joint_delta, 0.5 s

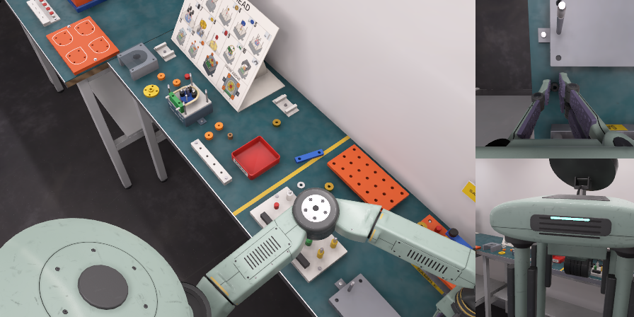R joints 10 102 93 75 67 95 112, 581 -439 32, -20 6 -98, 31 95 0, 15. Torso joints 568. Base. Camera 121 -242 1144, 44 34 -83, 58 -81 -3

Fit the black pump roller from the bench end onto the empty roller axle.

R513550461456466563506493 B500500500
